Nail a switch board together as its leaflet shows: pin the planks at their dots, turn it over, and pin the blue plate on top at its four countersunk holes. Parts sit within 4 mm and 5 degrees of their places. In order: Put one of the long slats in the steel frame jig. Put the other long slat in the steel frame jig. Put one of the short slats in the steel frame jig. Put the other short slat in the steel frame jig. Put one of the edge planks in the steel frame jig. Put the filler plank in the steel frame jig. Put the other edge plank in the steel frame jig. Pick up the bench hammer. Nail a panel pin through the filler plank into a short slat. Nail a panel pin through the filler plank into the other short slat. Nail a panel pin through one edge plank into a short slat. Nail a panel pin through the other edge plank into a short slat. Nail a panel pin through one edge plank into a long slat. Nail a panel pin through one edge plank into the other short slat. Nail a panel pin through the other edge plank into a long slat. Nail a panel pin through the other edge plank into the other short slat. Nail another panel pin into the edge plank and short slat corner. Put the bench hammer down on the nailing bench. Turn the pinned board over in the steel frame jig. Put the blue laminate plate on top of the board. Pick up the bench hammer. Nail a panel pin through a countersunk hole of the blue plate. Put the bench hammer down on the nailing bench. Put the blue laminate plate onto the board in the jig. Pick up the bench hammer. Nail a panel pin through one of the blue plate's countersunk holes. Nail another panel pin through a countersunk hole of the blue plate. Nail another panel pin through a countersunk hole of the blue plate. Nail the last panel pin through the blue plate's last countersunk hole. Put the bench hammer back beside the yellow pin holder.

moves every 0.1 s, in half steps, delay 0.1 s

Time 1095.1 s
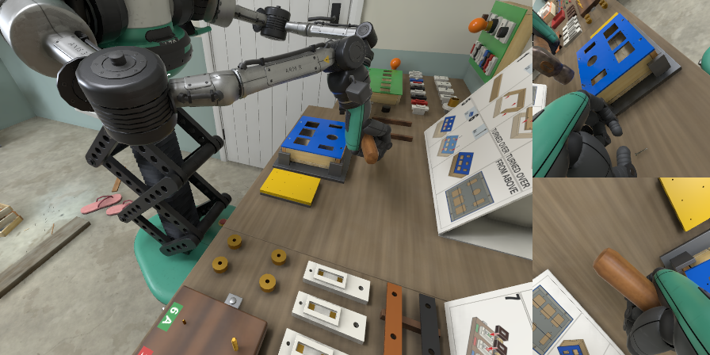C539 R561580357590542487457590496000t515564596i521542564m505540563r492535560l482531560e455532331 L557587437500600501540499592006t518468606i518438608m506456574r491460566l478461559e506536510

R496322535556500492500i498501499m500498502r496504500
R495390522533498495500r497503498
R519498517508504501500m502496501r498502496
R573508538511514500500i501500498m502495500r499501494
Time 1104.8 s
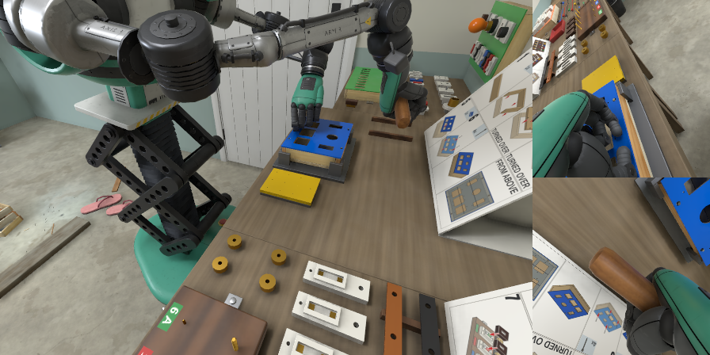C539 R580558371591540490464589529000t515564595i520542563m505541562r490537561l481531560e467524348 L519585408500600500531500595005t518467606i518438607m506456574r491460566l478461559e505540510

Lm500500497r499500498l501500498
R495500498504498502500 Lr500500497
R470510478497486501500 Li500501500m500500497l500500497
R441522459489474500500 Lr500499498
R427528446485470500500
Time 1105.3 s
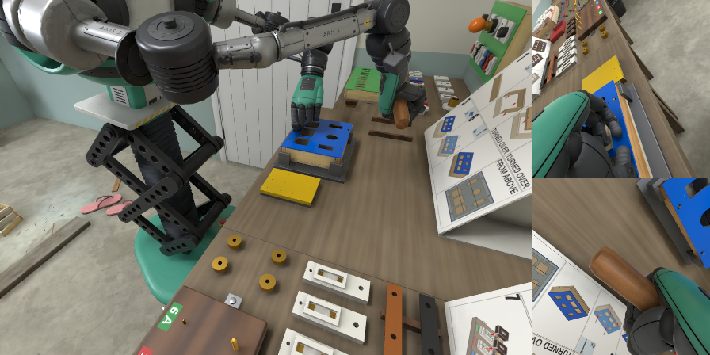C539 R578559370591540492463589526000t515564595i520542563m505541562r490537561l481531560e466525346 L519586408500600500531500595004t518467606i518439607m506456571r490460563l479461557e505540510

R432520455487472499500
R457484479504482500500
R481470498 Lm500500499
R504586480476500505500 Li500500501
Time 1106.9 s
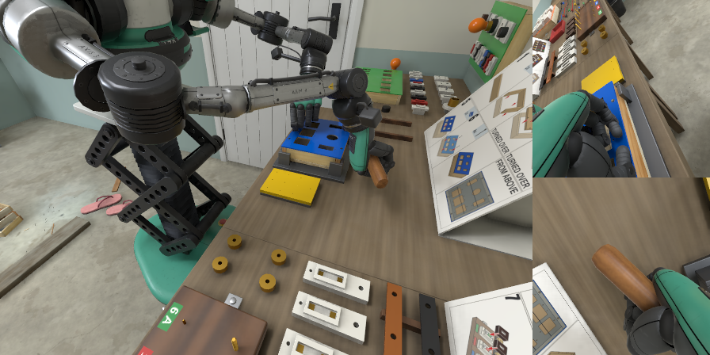C539 R566581358591541498459591494000t515564595i520542564m505541563r491536561l481531560e457534334 L518586408500600500531500595003t518467606i518440606m506457572r490459564l479461558e504540510

R503622473460498502500i500499498r500501493
R498562490487498505500m502495500r498501493
R495370531545500498500i501500500m500499501r498502498e491462470
R498444510514500497500r497503497
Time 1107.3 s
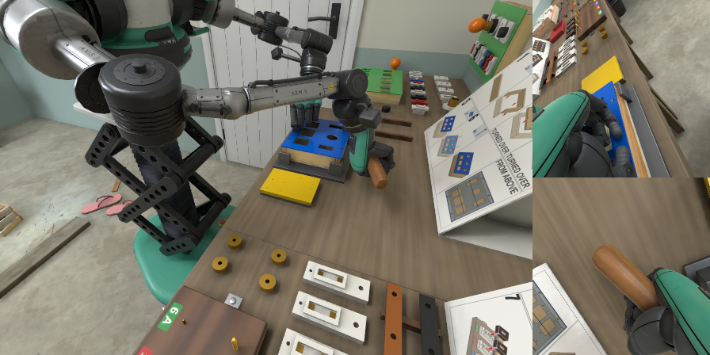C539 R566581358591541498459591494000t515564595i520542564m506540563r491536561l481531560e456535334 L518586408500600500531500595004t517467606i518440606m506457573r490459564l479461558e505540510

R503622473459498504500m500498501
R499564488487498505500m501497501
R495352533549500497500i501500499m501496501r499502495
R490332533552500496500m501495501r500501493
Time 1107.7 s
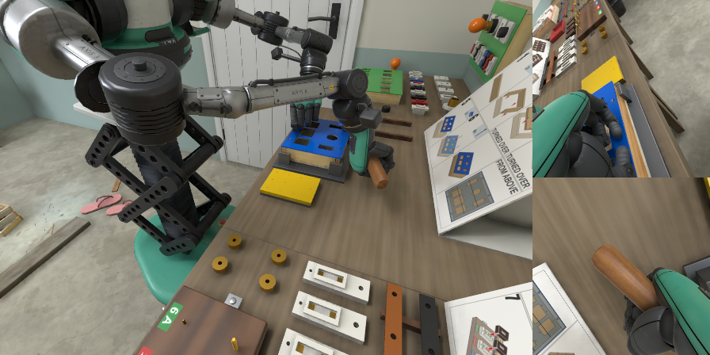C539 R566582359591541498459591493000t515564595i521542564m505541563r489537562l480531560e457534334 L518586408500600500531500595004t518467606i518440606m506457573r490459564l479461558e505540510

R499442517520502500500
R535512520505516502500
R572482545513530499500
R574464554520534500500
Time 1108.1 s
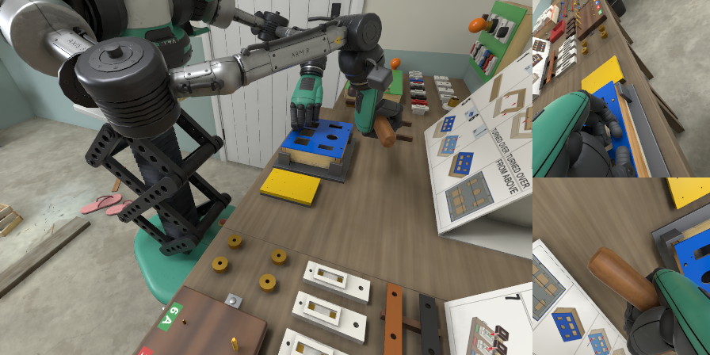C539 R568562364592538502462592513000t515564596i521542564m505541563r490537561l481531560e457529333 L518586408500600500531500595004t517467606i518440606m506457573r490459564l479461558e505540510

R553468543518528499500
R525482522513516499500
hold
hold
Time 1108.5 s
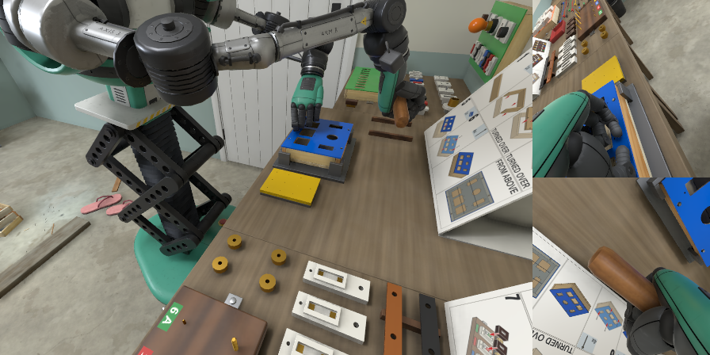C539 R580558372592538489467590528000t515564596i521542564m505541563r490537561l481531560e467525347 L519586408500600500531500595003t517467606i518440606m506457573r490459564l479461558e505540510

hold
hold
R470512483497484501500
R444530464490470502500
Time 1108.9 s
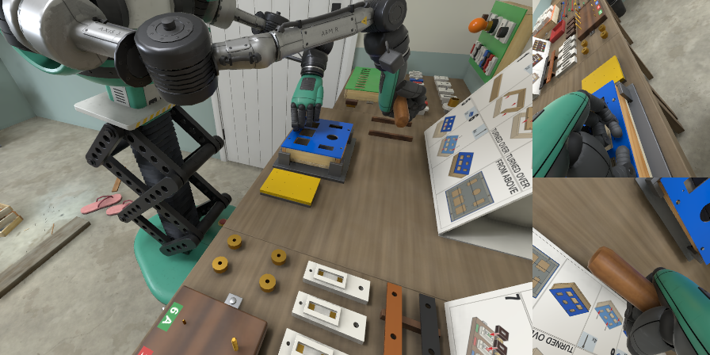C539 R579558372592537488467590528000t515564596i521542564m505541563r490537561l481531560e467525347 L519586408500600500531500595004t518467606i518440606m506457573r490459564l479461558e505540510

R429540454487464505500e445524415
R436528461492468503500
R458492486505480502500
R482478501
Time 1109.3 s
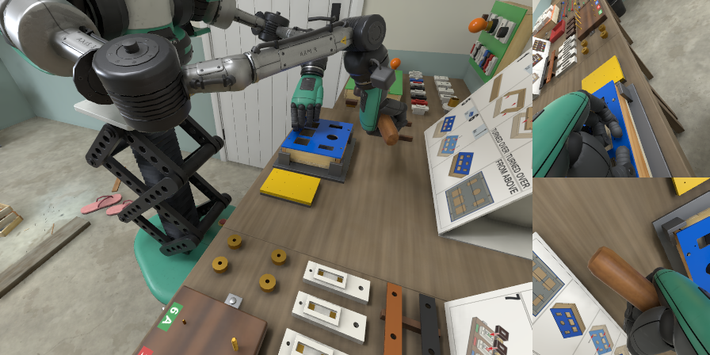C539 R568564365592538504462592511000t515564596i521542564m505541563r490537561l481531560e457529333 L519586408500600500531500595004t517467606i518440606m506457573r490459564l479461558e505540510

R508584473474498504500
R515692435441500505500
R503568479485500504500i499500500m500500502r500501497
R489372541544500500500i498500500m500499502r501503496e493464475
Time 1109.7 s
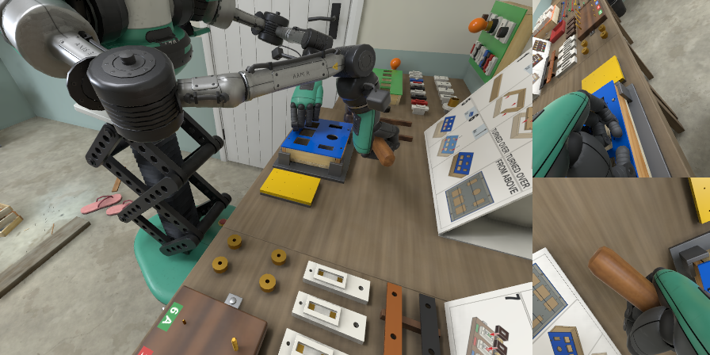C539 R567580359592540500460592493000t515564596i521542564m505540563r490536561l481531559e457534334 L519586408500600500531500595004t517467606i518440606m506457573r490459564l479461558e505540510

R493442516515500500500m500499501r501503496
R504618460462498503500i499499499m501496501r501502495
R501564483487500505500m501495501r500502494
R495376541542500499500i501499498m502495500r500501493
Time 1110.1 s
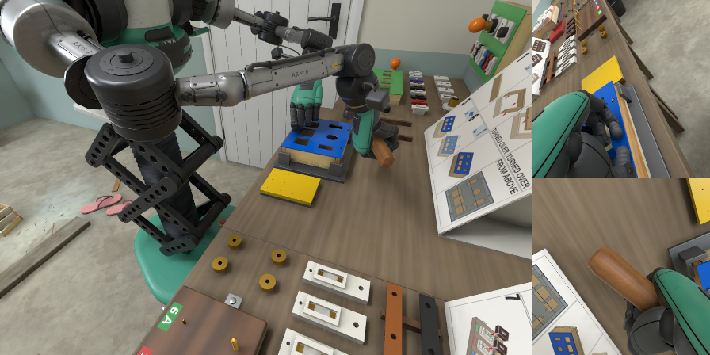C539 R567580359592540500460591494000t515564595i520542564m505541563r491537561l481531560e457534334 L518586409500600500531500595004t517467606i518440607m506457573r490459564l479461558e505540510

R497444516514500497500
R504616460462498503500i501501500m500499502r498501496e511526529
R498560484487500505500i501501500m500499502e503510508
R492374542544500500500m500498502r497502496e493464475
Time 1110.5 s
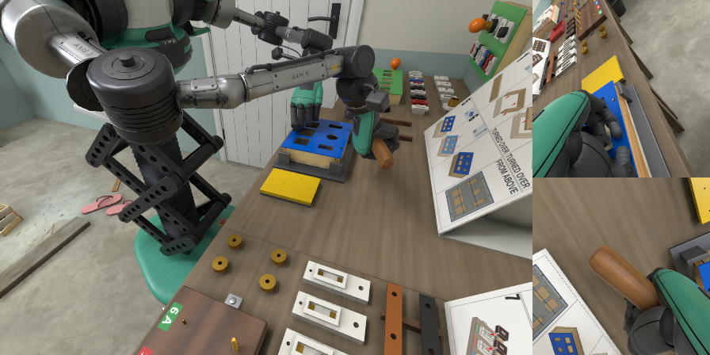C539 R567580358592540500460591494000t515564595i520542564m506541563r491536561l481531559e457534334 L518586408500600500531500595004t517467606i518440607m506457573r490459564l479461558e505540510

R495448515516498498500i501501499m500497501
R505618459460498502500i501500499m500495501r498502494
R499562482487498505500m501495500r500502494
R494374543542500499500i499499500m501499501r501502497
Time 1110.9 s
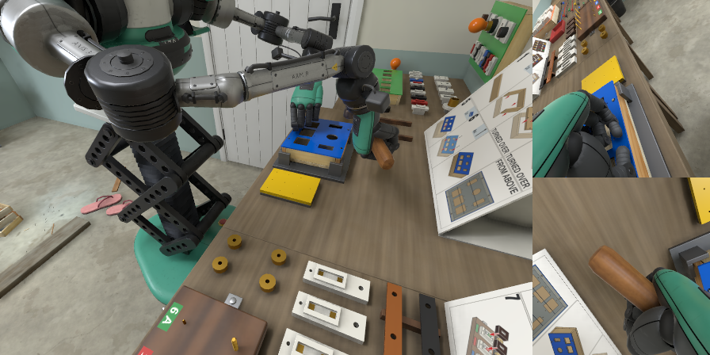C539 R567580358592540500460591494000t515564595i521543564m505541563r489536561l480531560e457534334 L518586408500600500531500595004t517467606i518440607m506457573r490459564l479461558e505540510

R497446516513500499500r502503496
R504620460460498502500i498499499m501498501r502503496
R499562482488500503500i498499499m501497501r502502495e504510506
R492376542544500500500m501496501r501502494
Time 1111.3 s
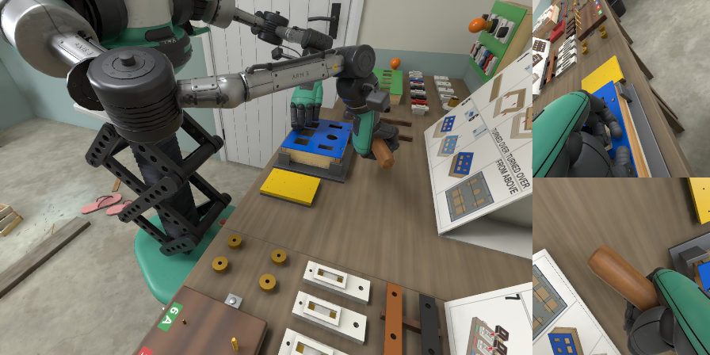C539 R567580359592540500460591494000t515564595i520542564m505541563r491537561l481531560e457534334 L518586408500600500531500595004t517467606i518440607m506457573r490459564l479461558e505540510

R497446516513500499500i500500498m501495500r499501492
R504618460460498502500
R499562482487498505500i502500500m500499501r498502497
R492376542544500500500i503501500r497503497
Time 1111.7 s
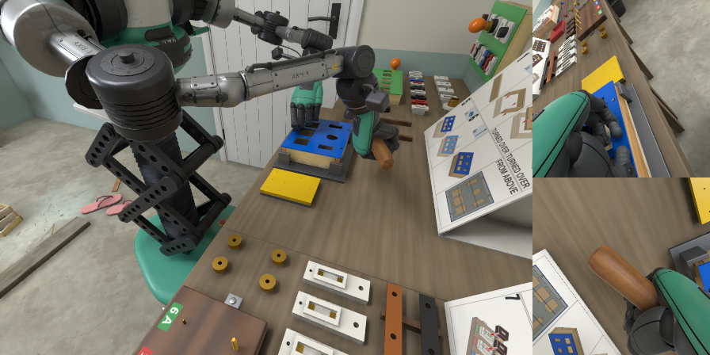C539 R567580358592540500460592494000t515564595i519542564m505540563r492536561l481531559e457534334 L518586408500600500531500595004t517467606i518440607m506457573r490459564l479461558e505540510

R497446516513500499500m500499501r496503498
R506620461460498502500m500497501r497502496
R501562483487498505500m501496501r498502495e504510506
R492360549548500499500i499499499m501495500r499501493
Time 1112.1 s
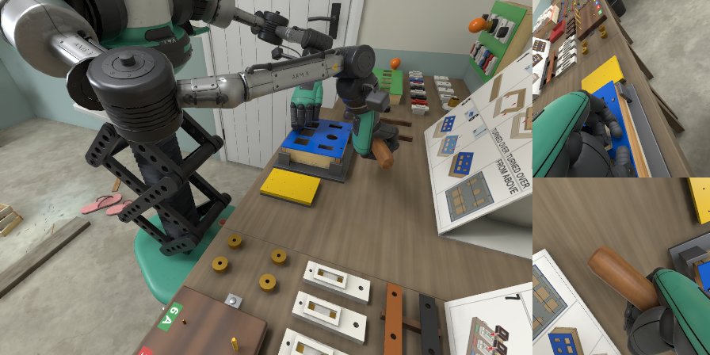C539 R567580359592540500460591494000t515564596i522543564m505541563r489537562l480531560e457534334 L518586408500600500531500595004t517467606i518440607m506457573r490459564l479461558e505540510

R488336553551500498500
R497442523520500500500i498499500m500499502r503501496
R534506513505516502500m501498502r503502495
R569480532513532499500i498500499m501497502r503502494
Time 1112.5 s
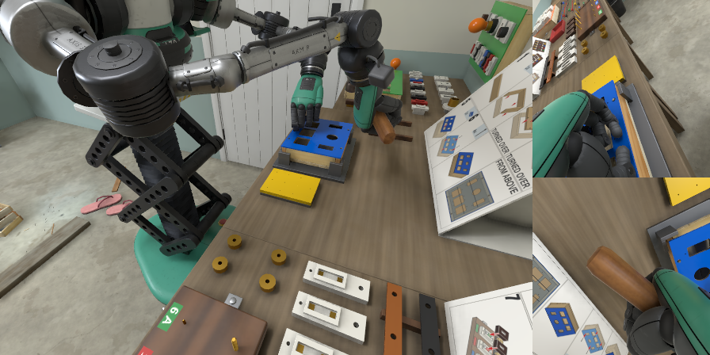C539 R566562365592538508461591512000t515564596i521542564m505541563r489537561l480531560e456529331 L518586408500600500531500595004t517467606i518440607m506457573r490459564l479461558e505540510

R571462542518536499500m501496501r503502493
R552468536515530500500i500500498m501495500r501501492
R527480518511516500500i502500498r500501492
hold
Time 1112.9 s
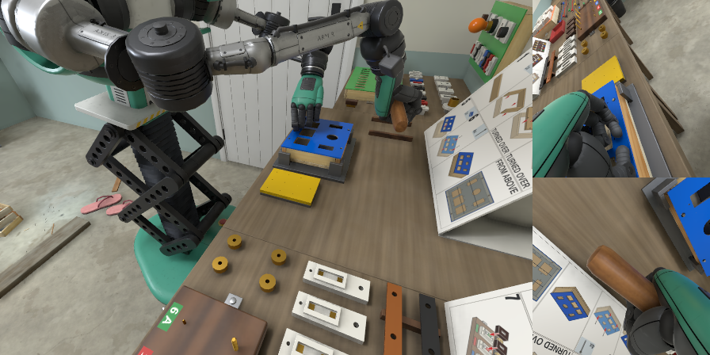C539 R578558371592537491466590526000t515564595i519542563m505541562r492537561l481532560e466525345 L519586408500600500531500595003t518467606i518440606m506457573r490459564l479461558e505540510

hold
hold
hold
hold
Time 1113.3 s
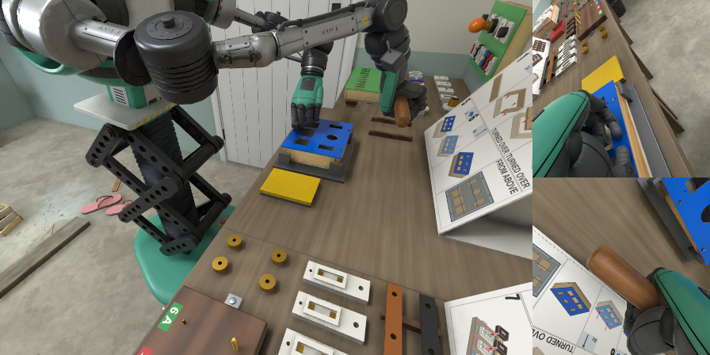C539 R580557371592537489467590527000t515564595i521542563m505541562r492536560l481532560e467525347 L519586408500600500531500595003t518467606i518440606m506457573r490459564l479461558e505540510

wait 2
R499498497
hold
R498498499505502502500
hold
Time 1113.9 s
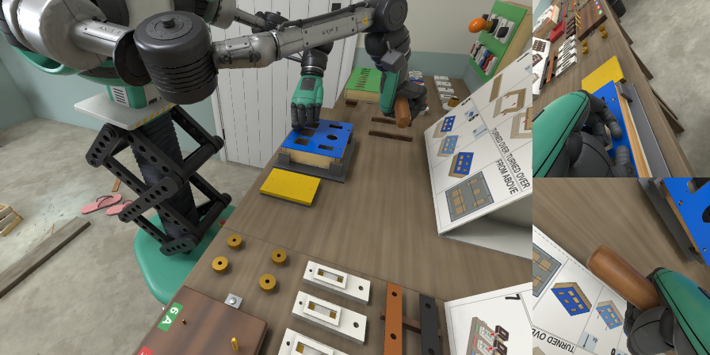C539 R580557371592537489467590527000t515564595i521542563m505541562r492536560l481532560e467525347 L519586408500600500531500595003t518467606i518440606m506457573r490459564l479461558e505540510

R499496502
R482496492504494502500
R452496481503482503500
R426498470501472503500
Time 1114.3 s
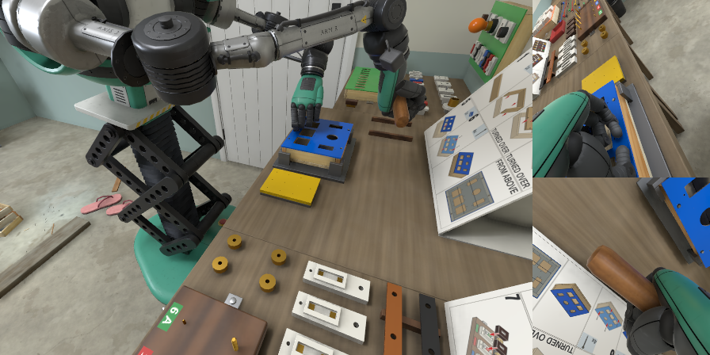C539 R578557370592538490466590526000t515564595i521542563m505541562r492536561l481532560e466525346 L519586408500600500531500595003t518467606i518440606m506457573r490459564l479461558e505540510

R422496468501470503500
R439480480507476503500
R469452502518488504500
R492460509
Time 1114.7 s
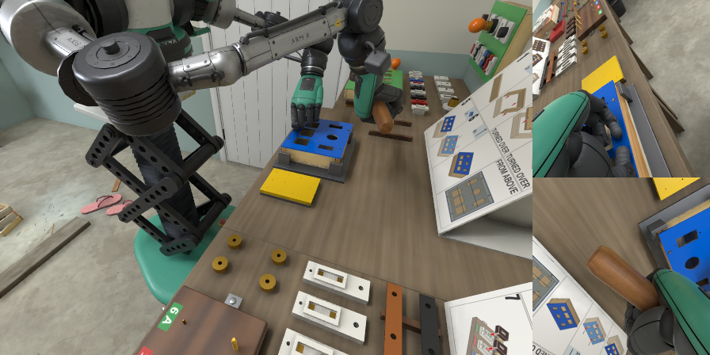C539 R564555366592538507461590519000t515564595i521542563m505541562r492536560l481532560e456528331 L519586408500600500531500595003t518467606i518440606m506457573r490459564l479461558e505540510

R501510498501500503500
R506618466467500505500e502520510
R513734431427502507500e514550537
R506670450447500505500
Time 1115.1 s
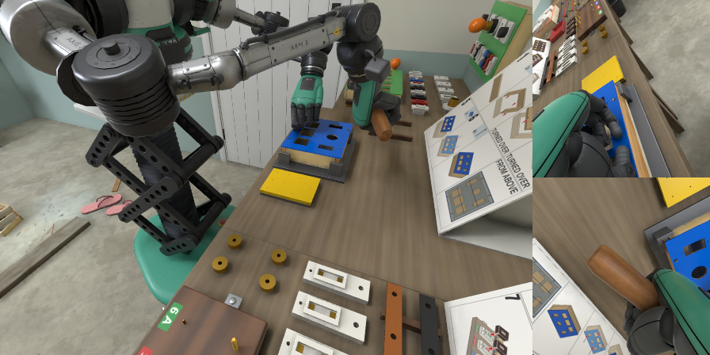C539 R565566362591540502460591508000t515564595i521542563m505541562r492536560l481531560e456529330 L519586408500600500531500595003t517467606i518440606m506457573r490459564l479461558e505540510

R494444519523500501500
R485290559569500497500i499500500m500500501r497504499
R487304555563500495500r496504499
Ri499500501m500498502r496504500
